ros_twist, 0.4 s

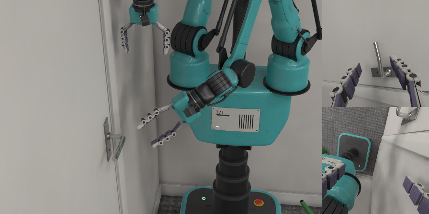R 248 -297 1235, 0 0 -100, 0 -100 0, 116. L 468 -257 1073, 34 -79 -52, 2 -54 84, 64. Camera 1736 -4 1983, -83 -14 -53, -15 99 -3

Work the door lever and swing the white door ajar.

right_twist: {linear: {x: 0.000, y: -0.001, z: 0.000}, angular: {x: 0.00, y: 0.00, z: 0.00}}
right_gripper: {position: 0.116}
left_twist: {linear: {x: 0.045, y: -0.161, z: -0.083}, angular: {x: -0.15, y: -0.05, z: 0.05}}
left_gripper: {position: 0.061}
